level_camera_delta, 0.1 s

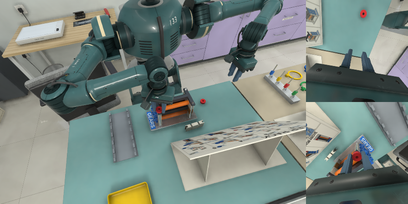R -11 509 347, 0 100 0, -97 0 24, 27. L 333 509 512, 0 100 0, -26 0 97, 29. Base. Camera 661, -6 80 60, 100 7 0

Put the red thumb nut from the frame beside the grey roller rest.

R500500500500442500496 L500500500500500500500 B500500500
